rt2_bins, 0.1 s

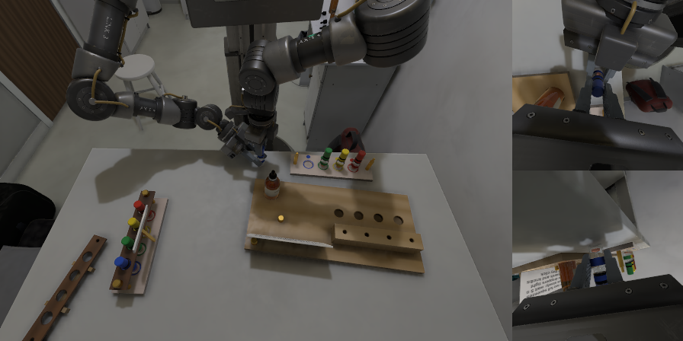R 365 -16 28, 47 71 -53, -83 55 0, 23. L 366 -15 84, 0 -1 -100, -85 52 0, 19. Base. Camera 819 -66 666, -54 4 -84, 10 100 -1

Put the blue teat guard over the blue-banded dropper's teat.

0 128 128 128 128 128 128 255 128 128 128 128 128 128 255 128 128 128
